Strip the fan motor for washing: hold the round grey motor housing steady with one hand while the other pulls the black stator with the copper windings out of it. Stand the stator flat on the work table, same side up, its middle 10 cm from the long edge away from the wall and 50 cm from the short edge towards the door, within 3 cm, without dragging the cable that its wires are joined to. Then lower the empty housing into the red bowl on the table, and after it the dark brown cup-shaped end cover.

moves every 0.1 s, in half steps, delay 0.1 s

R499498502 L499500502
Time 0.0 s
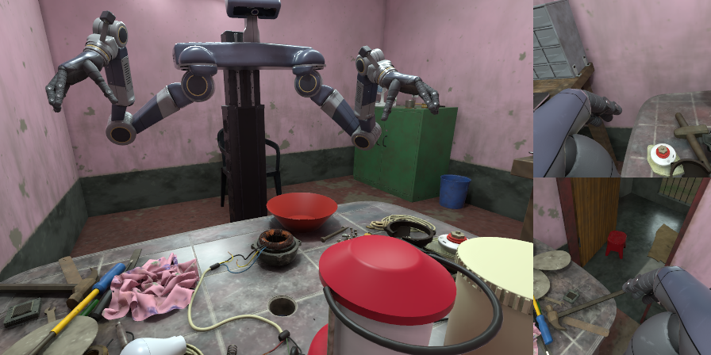C517 R392501426533588465425502434096t515488623i521606624m504606625r487607622l472604602e376524493 L594515445487585450424524561096t515512623i521394624m504394625r487393622l472396602e596542529

hold
Ri501500500r500489501l500498501
Ri502500500m501500500r500458494l502476507 L501498502
Rm502500500r502436467l506446496
Rm502500500r503449447l507439468
R501500502i501500500r502476456l504462454
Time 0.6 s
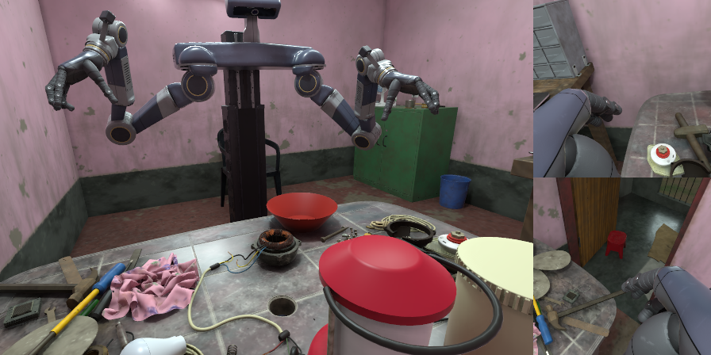C517 R392501426533588465425502434096t515488623i523605624m505606625r488563614l474578609e376524492 L594515445487586450424524561096t515512623i521394624m504394625r487393622l472396602e596542529

Rl502488463
Rl500500483
Rr500501495l501500494
Rr500500498
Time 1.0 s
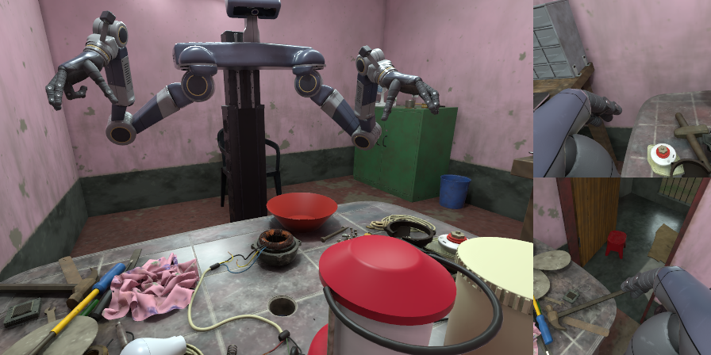C517 R392501426533588465425502434096t515488623i524605624m506606625r490539570l479539562e376525492 L594515445487586450424524561096t515512623i521394624m504394625r487393622l472396602e596542529

Rr500500498 Li501500500r500511501l500502501
Rr500500499 Li502500500m501500500r500542494l502524507
Lm502500500r502564467l506554496
Li502500500r503552448l507561468
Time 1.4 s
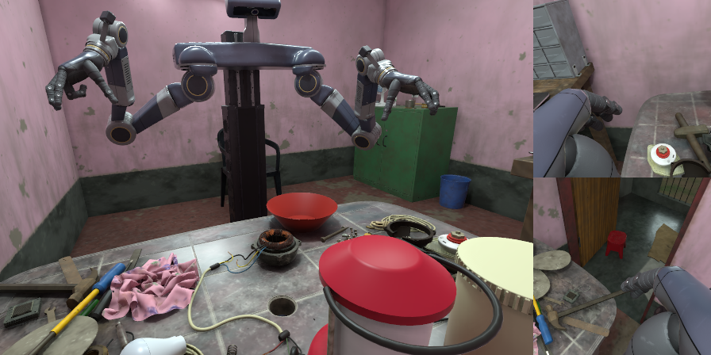C517 R392501426533588465425502434096t515488623i524605624m506606625r490540567l479539559e376525492 L594515445487586450424524561096t515512623i522395624m504394625r487409622l472402605e596542529

Lr502524456l504538454
Ll502512463
Lr500500495l500500483
Lr500499495l501500494
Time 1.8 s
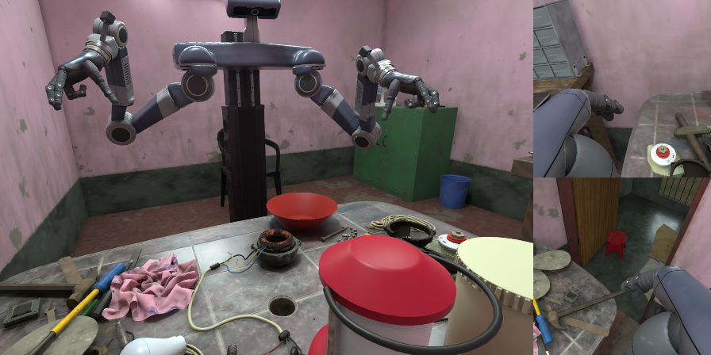C517 R392501426533588465425502434096t515488623i524605624m506606625r490540567l479539559e376525492 L594515445487586450424524561096t515512623i524395624m506394625r490460571l478461565e596542529

R508502500499496502500 L496502501499502502500r500499496
R520510497499488504500t500501500i500499500m500499500 L490506497499504502500
R536520491498476506500t500503501i500497501m500498500r500500499 L484512491501508504500
R554530486495464509500t500501500i500498501m500499500 L475518485500512506500
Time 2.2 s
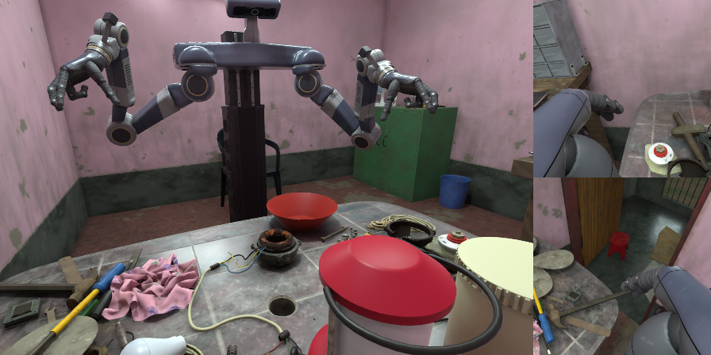C517 R394502426533588466427501431096t515488623i524605624m506606625r490540567l479539559e377526492 L593515444485585450425523562096t515512623i524395624m506394625r490460567l479461559e596543529

R566536481495456511500t500502501m500497500 L467524478500516508500
R573540479496452513500t500502501i500498501m500499500 L460530474501520511500
R574542480496450513500t500505501i500499500e527538491 L451536467501524513500
R576542480494450513500t500511502i500495501m500496500r500501498l500501499e527536491 L444542463500528515500
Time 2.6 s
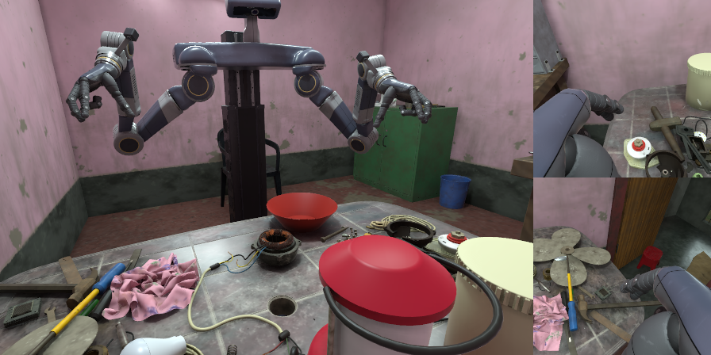C517 R408510422535590474452494412096t515490624i524603625m506604625r490540566l479539559e382534489 L586520439474584453432518571096t515512623i524395624m506394625r490460567l479461559e592546527

R576542480495450511500t500502501i500499500m500498500r500501500l500501500e529534487 L439546460499530516500
R574542480495450511500t500511501i500495501m500493500r500500498l500500499 L437546457501530517500
R574540480494452513500t500498499i500499499m500497500r500500501l500500501 L435546457501530517500
R577540478494452513500t500507501i500497501m500495501r500500499l500499500 L437548457499530516500e482510489
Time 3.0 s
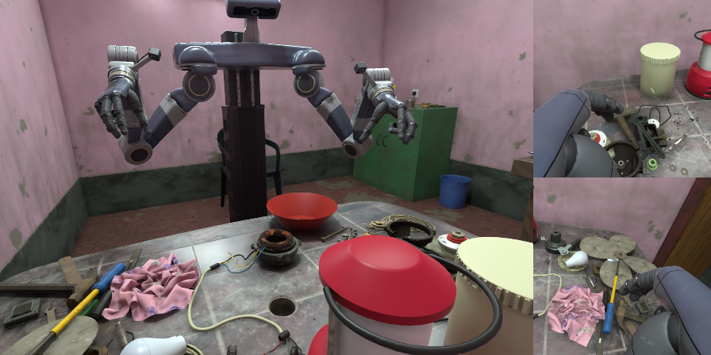C517 R424519417534593485489488401087t515498625i524599626m506600625r490540565l479540559e388541487 L572530430455581462447510584096t515512623i524395624m506394625r490460567l479461559e587550525

R576542480494450513500t500496499i500500499m500499500r500500501l500500501 L437548457499530518500
R576542480494450513500t500505500i500498500m500496500 L437546457499530516500
R576542480495452511500t500514500i500493500m500492499r500500498l501501498 L435548457501528517500
R579542479496452513500t500499500i500501500m500499500r500500501l501500500e512500466 L435548457501528517500
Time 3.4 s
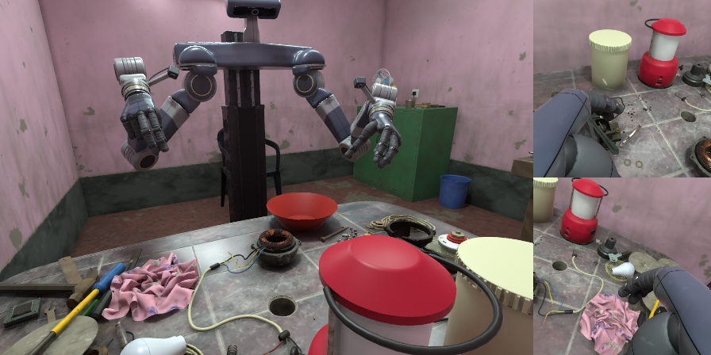C517 R441529413529596493527485405081t515501625i523596626m506596626r490540566l478539559e394545482 L557541421437574475467504594096t515512623i524395624m506394625r490460567l479461559e583552521

R581544479496452513500t500505500i500496500m500495500r500500499l500500499e511494462 L435548457500526515500
R583544480494452513500t500492499i500503499m500501500r500500501l500499501e515494456 L435548457500526515500
R585546479495452511500t500496499m500499500l500500501 L435548457500524515500
R590548476495452511500t500506500i500497501m500495500r500500499l500500499 L435548457499522512500
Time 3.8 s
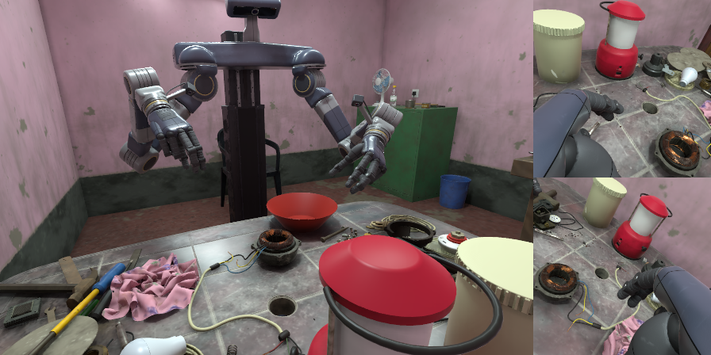C517 R458539408520598500561487422070t515506625i523593626m506591625r490540565l479539559e397545473 L542551411425566491487500599096t515512623i524395624m506394625r490460567l479461559e580551514

R595552475495452511500t500499500i500499500m500499500r500500501l500500501 L435548457499522512500
R598554476494452513500t500506500i500496500m500497500r500500499l500500499 L437546457501520511500
R601556475494452513500t500496499i500503499m500503500r500500501l501500501 L443542461499518510500
R603556473495454511500t500496499i500499500e552474427 L447538466500516508500
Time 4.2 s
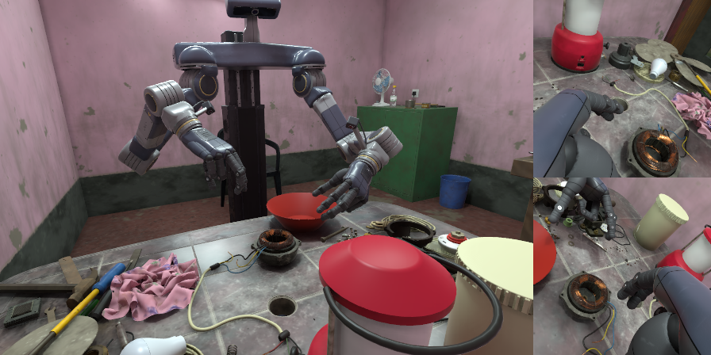C517 R478551403510599502586492450070t515506625i523592626m506589625r490540566l478539559e404542459 L528562402419559504505499600096t515512623i524395624m506394625r490460567l479461559e575548503

R596552476495460509500e554474434 L456532471500512506500
R583544480496468507500i500498500 L463524475498508506500
R562532487496478505500 L473518484499506504500
R540518491495486503500 L482510491499504502500
